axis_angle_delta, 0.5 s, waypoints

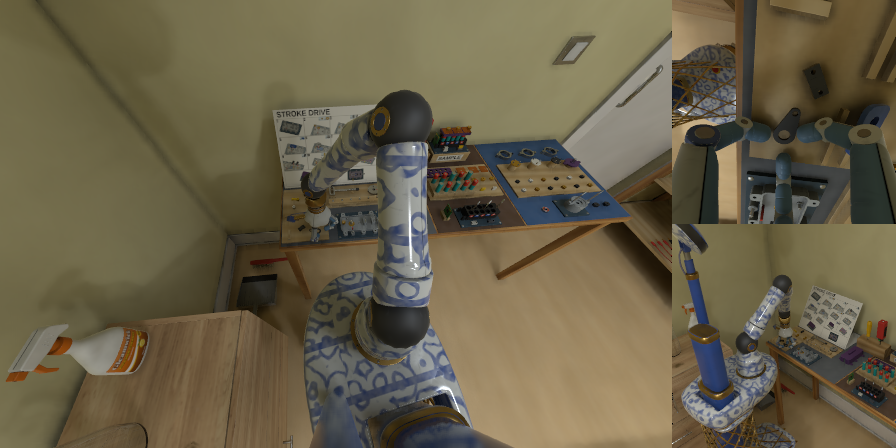R 444 85 0, 0 0 -100, 87 -49 0, 32, tips 0 -24 133, 21 12 133, -21 12 133. Base. Head -14 57. Camera 7 134 727, 52 -13 -84, -25 -97 0

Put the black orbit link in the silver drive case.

position: 0.0 -0.1 0.0; rotation: 0.36 -0.38 -0.85 0.1; gripper: 1.7; thumb: 0.0 0.3 -0.1; index: -0.4 -0.2 0.0; middle: 0.4 -0.2 -0.1
base: 0.0 0.0 0.0
head: -0.1 0.0
